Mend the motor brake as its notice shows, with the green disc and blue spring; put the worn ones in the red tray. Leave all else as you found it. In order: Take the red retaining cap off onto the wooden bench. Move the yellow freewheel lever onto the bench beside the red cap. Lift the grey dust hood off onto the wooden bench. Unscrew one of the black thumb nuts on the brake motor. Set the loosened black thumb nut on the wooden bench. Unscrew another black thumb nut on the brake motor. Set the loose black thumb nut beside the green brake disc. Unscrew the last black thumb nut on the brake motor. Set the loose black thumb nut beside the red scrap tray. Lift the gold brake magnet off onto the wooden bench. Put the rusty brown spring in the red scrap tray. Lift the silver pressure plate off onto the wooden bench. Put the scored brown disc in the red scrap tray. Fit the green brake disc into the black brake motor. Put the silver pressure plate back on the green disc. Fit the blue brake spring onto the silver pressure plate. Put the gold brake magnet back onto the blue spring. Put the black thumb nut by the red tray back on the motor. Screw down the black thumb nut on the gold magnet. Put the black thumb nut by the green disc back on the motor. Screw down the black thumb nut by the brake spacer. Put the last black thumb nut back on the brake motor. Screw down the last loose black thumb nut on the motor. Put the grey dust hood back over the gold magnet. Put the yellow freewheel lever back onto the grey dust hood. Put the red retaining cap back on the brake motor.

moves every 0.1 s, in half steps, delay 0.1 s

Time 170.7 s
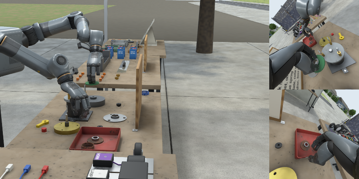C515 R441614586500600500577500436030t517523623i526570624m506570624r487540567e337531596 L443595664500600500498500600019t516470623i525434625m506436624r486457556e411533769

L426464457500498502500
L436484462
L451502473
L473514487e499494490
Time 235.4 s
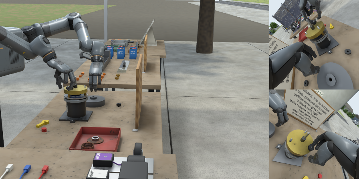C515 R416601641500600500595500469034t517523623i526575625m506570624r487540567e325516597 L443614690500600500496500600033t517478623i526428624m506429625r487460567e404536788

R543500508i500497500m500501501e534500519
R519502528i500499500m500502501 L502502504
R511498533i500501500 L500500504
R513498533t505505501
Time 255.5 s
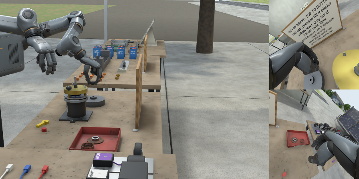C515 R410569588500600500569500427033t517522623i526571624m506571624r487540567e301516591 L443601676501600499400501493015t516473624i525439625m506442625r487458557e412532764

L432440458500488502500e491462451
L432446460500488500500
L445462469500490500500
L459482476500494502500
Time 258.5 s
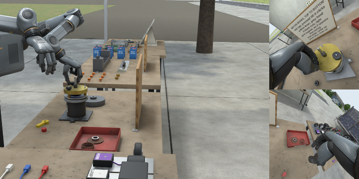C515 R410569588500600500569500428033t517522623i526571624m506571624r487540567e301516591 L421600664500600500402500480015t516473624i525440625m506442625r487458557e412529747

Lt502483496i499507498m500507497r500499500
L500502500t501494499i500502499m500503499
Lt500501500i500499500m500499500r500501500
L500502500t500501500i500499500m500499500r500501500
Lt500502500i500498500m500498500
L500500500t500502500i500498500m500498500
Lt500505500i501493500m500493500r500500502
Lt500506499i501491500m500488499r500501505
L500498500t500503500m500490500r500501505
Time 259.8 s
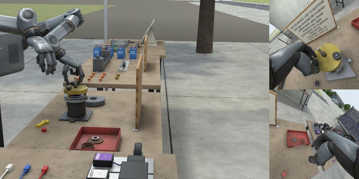C515 R410569588500600500569500427033t517522623i526571624m506571624r487540567e301516591 L422600664500600500402500480034t517479624i526428625m506428625r487460564e412528747

hold
L506498501r500500501
L517500506
L518500518
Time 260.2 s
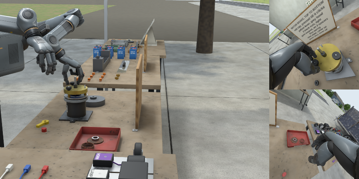C515 R410569588500600500569500427033t517522623i526571624m506571624r487540567e301516591 L422600664500600500402500480032t517478624i526429625m506429625r487460566e412528747

L507500527
L472502523t499495499
L444502507t499494499
L462500482t500498500
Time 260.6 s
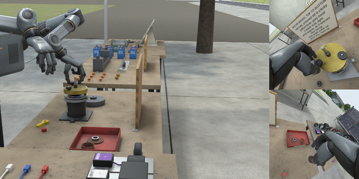C515 R410569588500600500569500427033t517522623i526571624m506571624r487540567e301516591 L421600668500600500402500480033t517479624i526429625m506429625r487460567e412528751

L496498460
L505500445e495500452
L507500449i499509499
R496500496 L528498477
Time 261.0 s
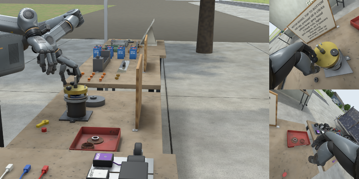C515 R410569589500600500569500428033t517522623i526571624m506571624r487540567e301516591 L418600662500600500402500479035t517477624i526426625m506425626r487460567e411528744

L549500509500502500500i500501500m500508498
L533500529i500499500m500504499
R505498506 L501500534m500500499
L495500535i500499500m500499500
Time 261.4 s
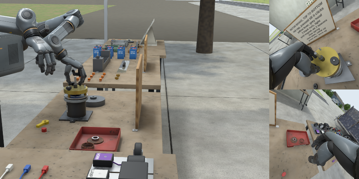C515 R409569588500600500569500427033t517522623i526571624m506571624r487540567e301516591 L425600662500600500402500480031t518478624i526430625m506430625r487460567e412529745

R500500502 L497500536t497497499
L472502527t496495498e498490516
L447502509t497494498
L462500482t500498500
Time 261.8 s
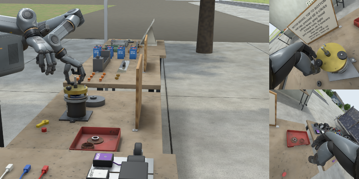C515 R410569588500600500569500427033t517522623i526571624m506571624r487540567e301516591 L421600668500600500402500480032t517478624i526429625m506429624r487460567e412528751

R496500496 L494500458t501500501
R498500496 L505500445t501501501
L507500447i499508499
R498500496 L528498475i499506499
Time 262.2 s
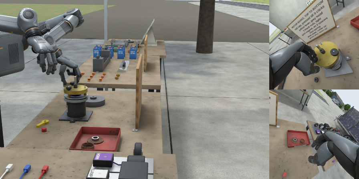C515 R410569589500600500569500428033t517522623i526571624m506571624r487540567e301516591 L418600663500600501402500479035t516477624i526425625m506425625r487460567e412529743

L549500511i500501500m500508499
L533500531m500504499
R503498506 L501500534m500501500e499492530
L495500535i500499500m500499500e497490528
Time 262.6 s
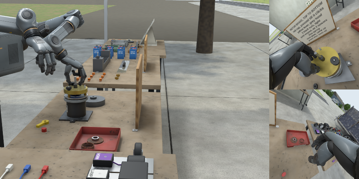C515 R409569587500600500569500427033t517522623i526571624m506571624r487540567e301516591 L425600662500600500402500480032t518478624i526430625m506430625r487460567e412530745

R500498502 L497500536t497497499
L472500527t497495499
R504500504 L447502509t498494499
L462500482t500498500
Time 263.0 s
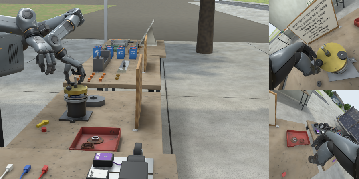C515 R410569588500600500569500427033t517522623i526571624m506571624r487540567e301516591 L421600668500600500402500480033t517479624i526429625m506429625r487460567e412528751

R496500496 L496498456t501500500
L505500443
L505500449i499508499
R498502496 L528500477e499500490
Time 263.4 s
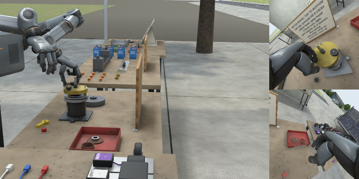C515 R410569589500600500569500428033t517522623i526571624m506571624r487540567e301516591 L418601662500600501402500479035t517477624i526426625m506425625r487460567e412529743

L549500509i500501500m500508498e502498524
L533498529m500504499
R503498506 L501500534i500499500m500501500
L495502535
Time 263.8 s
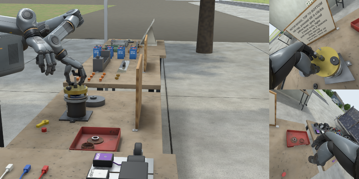C515 R410569588500600500569500427033t517522623i526571624m506571624r487540567e301516591 L424600662500600500402500480031t518478624i526430625m506430624r487460567e412529745

L497502536t496498499m500499500
L472500527t496495499
R502500504 L447500509t497494499
L464500481t500498500
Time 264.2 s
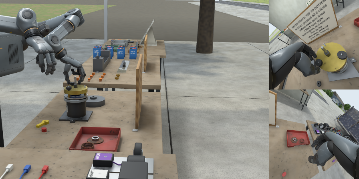C515 R410569588500600500569500427033t517522623i526571624m506571624r487540567e301516591 L421600668500600500402500480033t516479623i526429624m506429624r487460567e412529751

L496500458e498498460
R498500496 L503500445t501501500e497500452
L505500447i499508499e498504456
R498500496 L528500475e501506490
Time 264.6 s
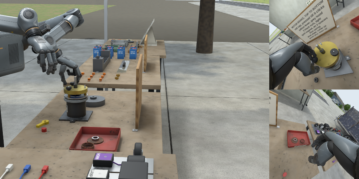C515 R410569589500600500569500428033t517522623i526571624m506571624r487540567e301516591 L418601663500600501402500479035t516477623i526426625m506425625r487460567e411528743

R498500496 L549500511i500501500m500508499e504504526
L533500531i500499500
R503498506 L501500534m500501500
L495502535t499499500
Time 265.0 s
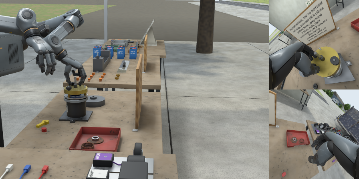C515 R410569588500600500569500427033t517522623i526571624m506571624r487540567e301516591 L424601662500600500402500480032t518478623i526430624m506430624r487460567e412529745

L497502534t497497500m500499500
R502500502 L472502527t497495500
L447502509t498494500
L464500481t500498500
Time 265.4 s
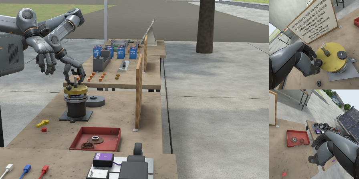C515 R409569588500600500569500427033t517522623i526571624m506571624r487540567e301516591 L423601667500600500402500480034t517480624i526429624m506429624r487460567e412529750

R496500496 L496498458t501500500e496498460
R498500496 L503500445e495498452
L501500450i499507499
R498500498 L509498485i499506500
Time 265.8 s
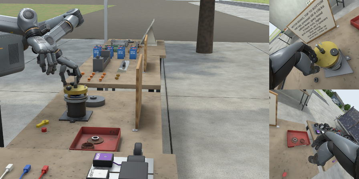C515 R410569588500600500569500428033t517522623i526571624m506571624r487540567e301516591 L418601663500600501402500479035t517477624i526425625m506425625r487460567e411528743

R496500498 L516500525i500501500m500509498
L513500529m500508498
R501498506 L508498515
R502500502 L502500504i500499500m500500501
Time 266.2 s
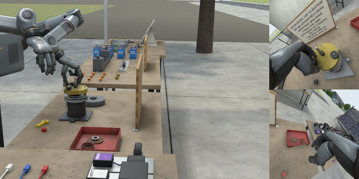C515 R409569588500600500569500427033t517522623i526571624m506571624r487540567e301516591 L420601663500600500402500480030t517477624i526430624m506430624r487460567e412529745

Lm500498501
hold
hold
L502498502
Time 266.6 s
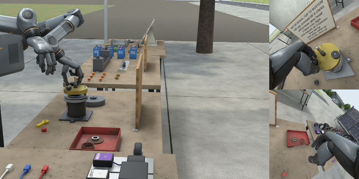C515 R410569588500600500569500427033t517522623i526571624m506571624r487540567e301516591 L421601664500600500402500480031t517477624i526429624m506429625r487460567e412529746

hold
hold
hold
L508498503
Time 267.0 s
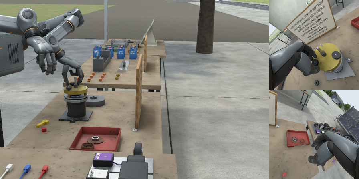C515 R410569588500600500569500427033t517522623i526571624m506571624r487540567e301516591 L421601664500600500402500480031t517477624i526429624m506429625r487460567e412529746

L519498506
L518500518
L507500527
L474500523t499495499
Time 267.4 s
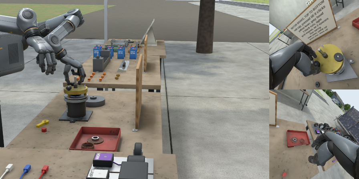C515 R410569588500600500569500427033t517522623i526571624m506571624r487540567e301516591 L423600665500600500402500480036t518482624i526429624m506429625r487460567e412529748

L444502507t499494499e495490490
L462500482t500498500
L496498460
L505500445
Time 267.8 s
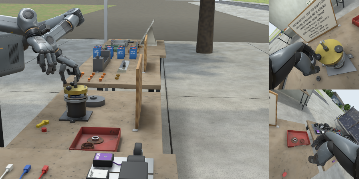C515 R410569589500600500569500428033t517522623i526571624m506571624r487540567e301516591 L417601667500600500402501479034t517477623i526424625m506429625r487460567e411528748

L505500449t500501500i499508499
L528498477i499506500
R496500498 L549500511i500501500m500508498
L533500529
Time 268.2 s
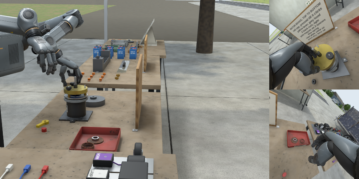C515 R410569588500600500569500428033t517522623i526571624m506571624r487540567e301516591 L420601659500600501402500480033t517478624i526430624m506426625r487460567e411529741

R502498504 L501500534m500501500
L495500535i500499500e499490530
R500500502 L497500536t497497499
L472500527t497494499m500499500
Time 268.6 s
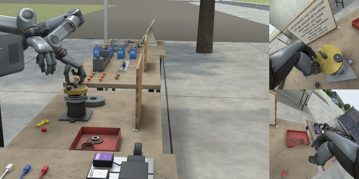C515 R409569588500600500569500427033t517522623i526571624m506571624r487540567e301516591 L423600665500600500402500480036t519482624i526429625m506430625r487460567e412529748

L447502509t498493499
L462500480t500498500
R498500496 L494498456
L505500443t501501500
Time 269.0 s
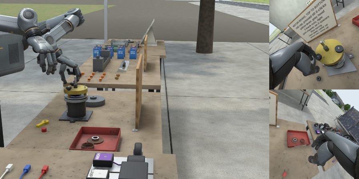C515 R410569589500600500569500428033t517522623i526571624m506571624r487540567e301516591 L417601668500600500402500480032t516477623i526427625m506429625r487460567e412528748

L507500449i499508499
R496500496 L528498477i499506499m500505499e499500490
L549500509i500501500m500508498e502498524
L533498529m500504499
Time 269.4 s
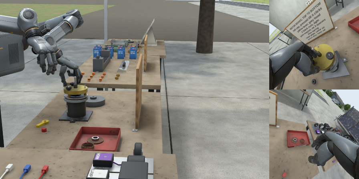C515 R410569588500600500569500428033t517522623i526571624m506571624r487540567e301516591 L420601659500600501402500480032t517477623i526430624m506426625r487460567e412529741

R505498506 L501500534m500501500
L495500537i500499500m500499500
L497500536t496498500
R500498504 L473502529t494495500m500499500
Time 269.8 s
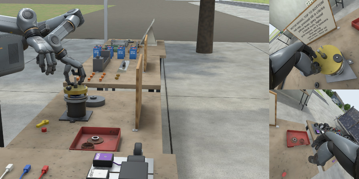C515 R410569588500600500569500427033t517522623i526571624m506571624r487540567e301516591 L423600664500600500402500481035t521481624i526429625m506430624r487460567e412529748

L447502511
L462500484t499498500
R498502496 L496498458t501500500e496498460
R497502494 L505500443e495500450
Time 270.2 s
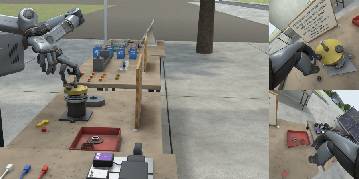C515 R410569589500600500569500428033t517522623i526571624m506571624r487540567e302516591 L417601668500600500402500479033t515477624i526425625m506429624r487460567e412528748

L501500446i499507499
R496500496 L508498483i499507499m500503500
L516500523498498500500i500502500m500508499
L515500527498474500500i500499501m500508499
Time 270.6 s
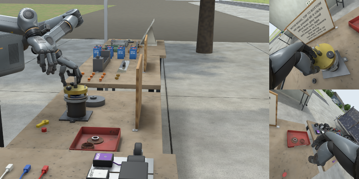C515 R410569588500600500569500428033t517522623i526571624m506571624r487540567e301516591 L419601660500600501402500479034t517477624i526430624m506423625r487460567e411529742

L507500513500450500500i500498500
R504500502 L502502504500438500500i500499500m500501500e491498451
L500502498502440500500m500499500e483480449
L500498498502464500500m500498500
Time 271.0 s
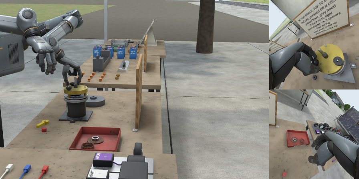C515 R410569588500600500569500427033t517522623i526571624m506571624r487540567e301516591 L421601664500600500413500450030t517477624i526429625m506431625r487460567e411529738

L498498500500488500500
L500500504e498496498
Lt500497500i500503500m500503500e498494500
R500500500 Lt500494500i500505500m500505500
